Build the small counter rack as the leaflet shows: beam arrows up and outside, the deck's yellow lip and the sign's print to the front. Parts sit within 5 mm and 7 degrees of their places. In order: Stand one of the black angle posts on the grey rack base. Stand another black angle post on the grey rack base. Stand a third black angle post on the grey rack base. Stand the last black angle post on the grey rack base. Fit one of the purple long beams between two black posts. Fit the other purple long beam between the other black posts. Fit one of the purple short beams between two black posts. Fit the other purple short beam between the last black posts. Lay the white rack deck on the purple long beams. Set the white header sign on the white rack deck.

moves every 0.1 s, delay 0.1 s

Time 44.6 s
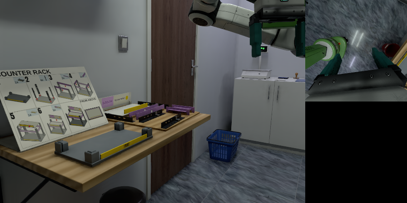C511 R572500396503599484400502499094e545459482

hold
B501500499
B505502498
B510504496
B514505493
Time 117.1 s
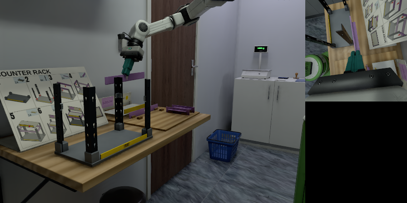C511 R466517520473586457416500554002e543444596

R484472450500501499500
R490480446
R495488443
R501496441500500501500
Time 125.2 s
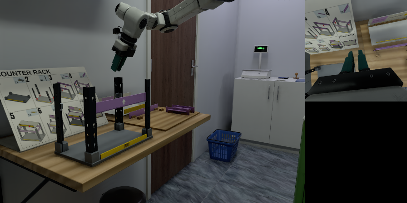C511 R460519527460586531561500579016e521459583

R521531548501529501500e520506509
R524530549501528501500e518496511
R525528549501528500500e518495511
R526528547501528500500e522505509
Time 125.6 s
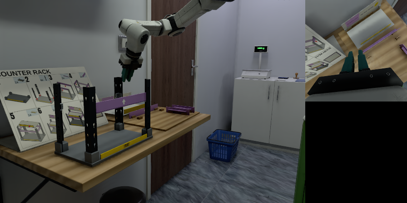C511 R470532548476585546589500546016e530461587

R526526545500529500500e521505508
R526525541500529500500e517504506
R523522537500529500500e515509502
R520522530500529499500e513515499
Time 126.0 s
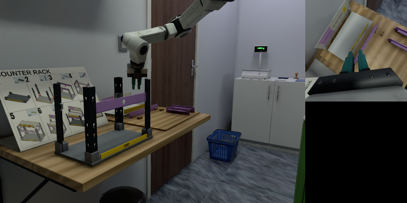C511 R481543566497585552600501505016e538464590

R518520524500529499500e504509498
R514518517500528500500e499508496
R510516512501527500500
R507513506501522500500
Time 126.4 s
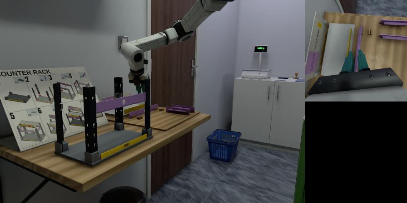C511 R487551574519585549593500464016e539469588

R504509502500516500500
R502505500500510500500
R501503500500506500500
hold
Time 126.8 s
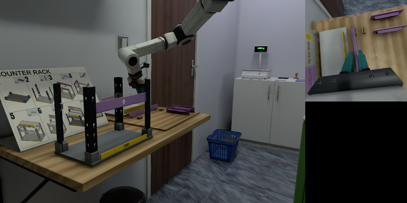C511 R488554575528585545585500448016e539473586

hold
hold
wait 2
R502507503
R504515507
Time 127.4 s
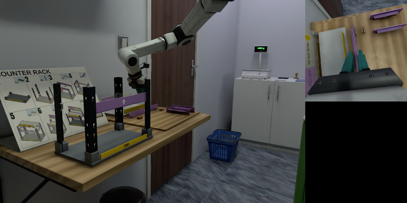C511 R488554575528585545585500448016e539473586

R506521509
R505522508
R504520505
R502517502
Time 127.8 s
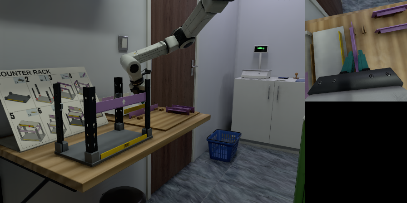C511 R491564578528585545585500448016e541477585

R500515500
R500512500
R500506500
hold
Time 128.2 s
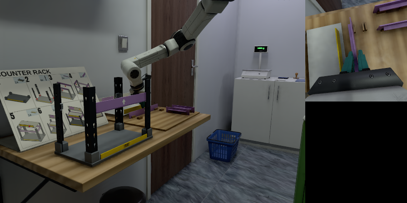C511 R491569579528585545585500448016e540479583

R500500500
R500500500501500500484
hold
R500499500500500500500
hold
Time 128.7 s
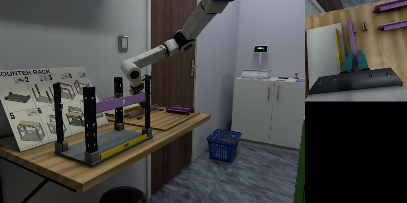C511 R491569579528584546585500448014e540479583

hold
R500500500
hold
hold
R500492500
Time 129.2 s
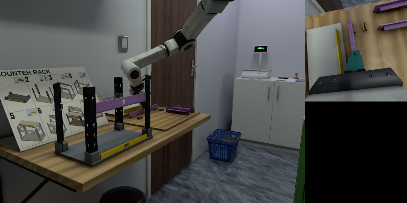C511 R491569579528585545585500448002e540479583

R500483499
R499473498500498500500
R496467495500494500500
R491462487500487500500
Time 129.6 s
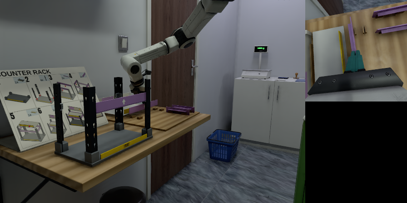C511 R490561578526585546586500450002e541476585

R486458479499480500500
R483458473499475500500
R482460470499472500500
R481462468499470500500
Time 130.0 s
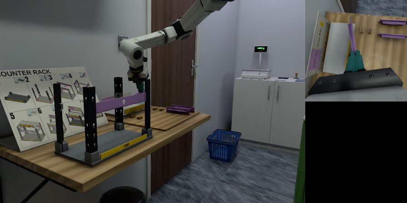C511 R483542567508585551599500485002e536463589

R481464467499470500500
R482465466499471500500
R482466465499471500500
R482465464499471500500
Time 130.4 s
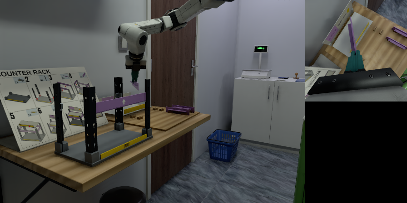C511 R475527553485586548596501529002e528451590

R483465463499471499500
R484464462499470499500
R486462460499470500500
R487460457499471500500
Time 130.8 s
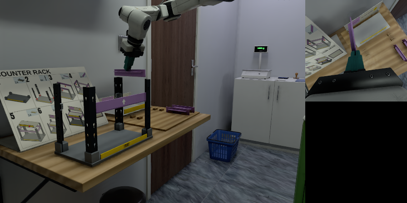C511 R469514538469587538578500563002e522442588

R488459455500471499500
R490459452500471499500
R492461451499471500500e483472486
R492467451499471500500
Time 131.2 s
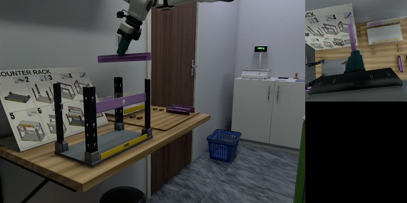C511 R464497519457588521544500590002e515430584

R491474452500470500500
R490483454500470500500
R489490456499471500500
R488497459499471500500
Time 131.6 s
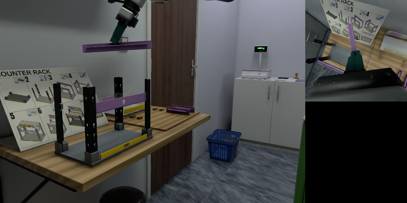C511 R459487496452588498495500600002e507422577

R487503461500471500500
R487511463500470500500
R488517464499470500500
R487526466499471501500
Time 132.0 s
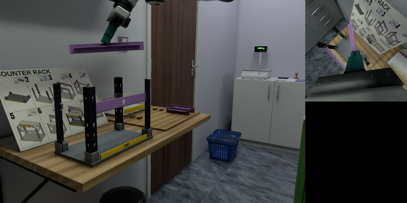C511 R454490482457588480457500590002e502425573

R487534467499472501500
R489545472498474501500
R492552478498478502500
R495552486498485502500
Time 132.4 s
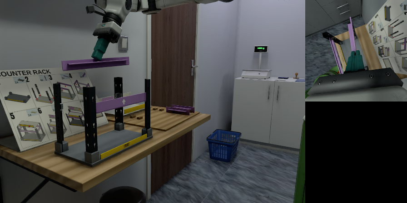C511 R449506468467587462425500566002e497437567

R497546492498491501500e500530493
R499533498498496501500e502520497
R500521500499498501500
R501512501
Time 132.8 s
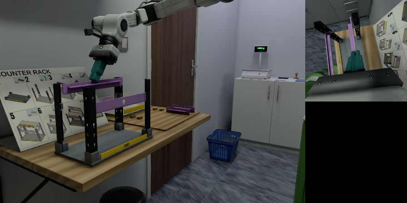C511 R448523465470585456417500556002e496450564

R500507501
R500503501
hold
hold
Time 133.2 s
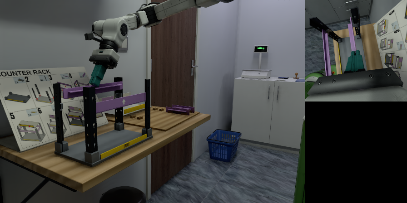C511 R448526465471585456417500556002e497452564

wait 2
R499500501
R497500502
R496500502
R496500502
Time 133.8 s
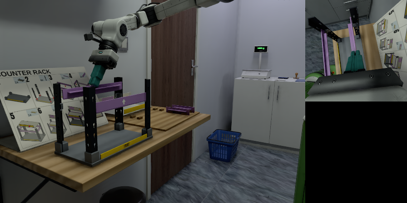C511 R447526465471585456417500556002e497453564

R495500503
R495500503
R495500503
R496500503
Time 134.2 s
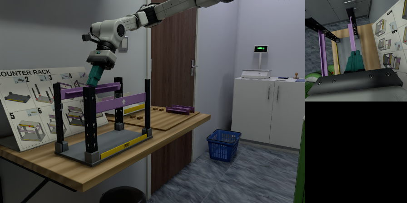C511 R445526467471585456417500556002e497453564

R495501503
R495501503
R496501502
R497501502
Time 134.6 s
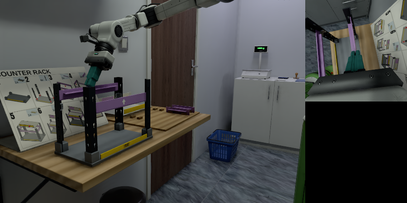C511 R443527468471585456417500556002e497453564

R498503501
R500504501
R501505500
R500505500
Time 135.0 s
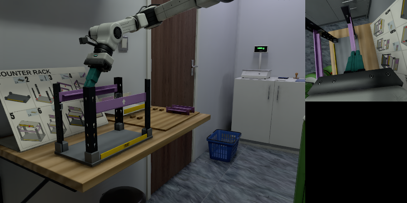C511 R442529468471585456417500556002e497455563

R500505500
R501504500
R501504500
R500505500
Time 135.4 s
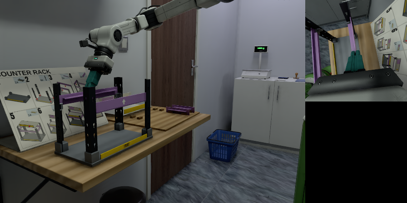C511 R442531468471585456417500556002e497456563

R501505500
R501505500
R501503500
hold
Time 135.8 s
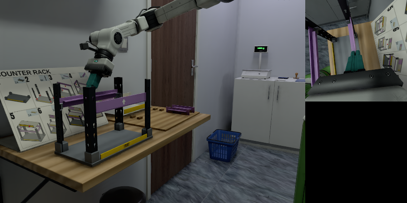C511 R442534468470585456417500556002e497457563

hold
R500499500
hold
hold
hold
R500500500500500500514
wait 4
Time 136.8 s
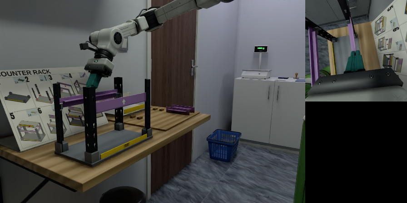C511 R442534468471585456417500556009e498458563

hold
hold
hold
R501492501
R503484503
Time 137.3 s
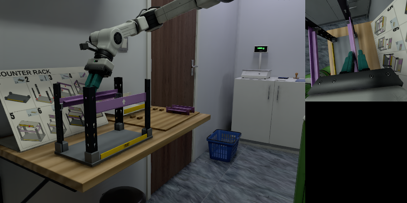C511 R442533468471585456417500556016e498458563

R505475507
R509470512
R517470523499501501500
R525474535498502501500
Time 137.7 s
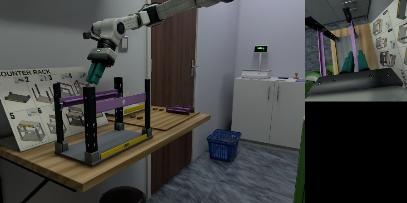C511 R445522472470585456417500556016e499452567

R530481543498503501500
R532489547498503501500
R534495549498504501500
R534499549498506501500
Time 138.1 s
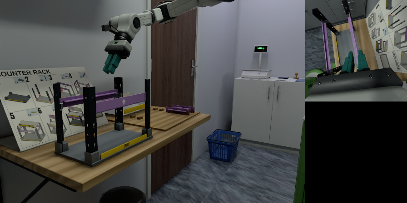C511 R460515494465582455420500560016e523445588

R534503549499508501500
R533506549499510501500e564494525
R533509549499512500500
R532513549499515500500
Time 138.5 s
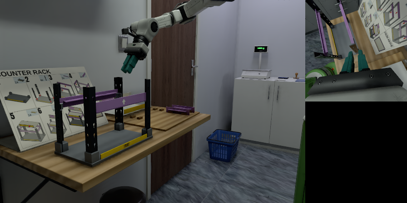C511 R475518515458581459430500572016e550444598

R532517548500519500500
R532520547500522500500
R533523546500524499500
R535525545501526498500
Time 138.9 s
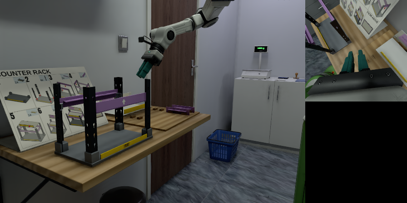C511 R487525533448581471452500587016e573448599

R537525543501527497500
R538525542501527497500
R540526541501526497500e560518469
R542525539501525497500e554513467
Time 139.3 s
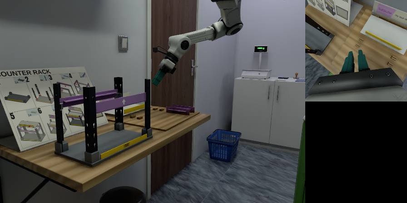C511 R505537553444583496494500600016e609460587

R543525538500525497500e549512465
R542526537500525497500e543513464
R540529534500524497500
R536530529500522497500
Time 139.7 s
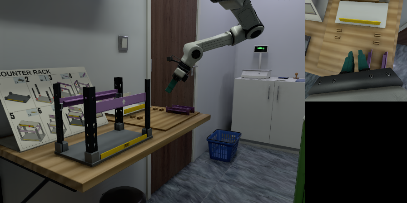C511 R523549569450585516530500595016e628465571

R527529522499519497500
R518525514499515498500
R509518507500510499500
R503511502500506500500
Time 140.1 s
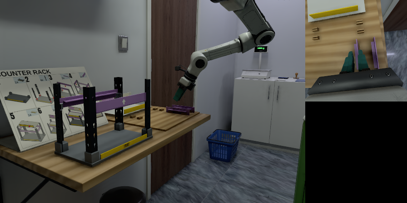C511 R532559575457586525551500586016e633474560

R501505500
hold
R500500500
hold
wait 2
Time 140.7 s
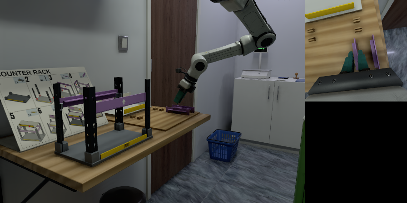C511 R532561575457586526553500585016e633475559

R498505502
R496511503
R496515502
R498515501
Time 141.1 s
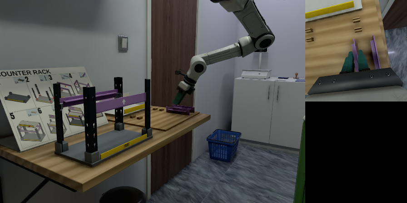C511 R531564576457587526553500585016e632477559

R500514500501500499500
R500511500
R500506500500500500500
hold
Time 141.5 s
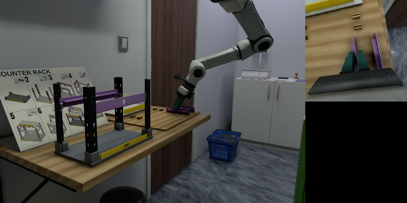C511 R530570576458587527552500585016e630481559

hold
R500500500500500500484
hold
hold
hold
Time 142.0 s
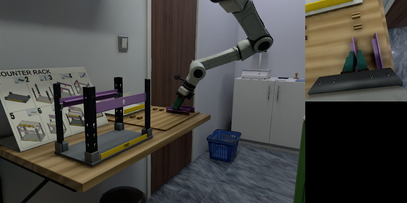C511 R531570576458587526552500585008e630481559

hold
hold
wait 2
R500491500
R500483499e503490505
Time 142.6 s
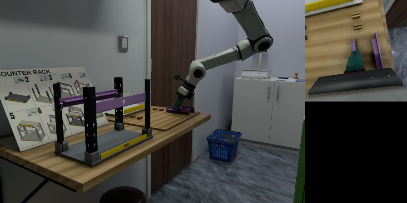C511 R530569576458587526552500585002e630480559

R498482496500498500500
R495485492500495500500
R488487482500490500500
R481487471500484500500
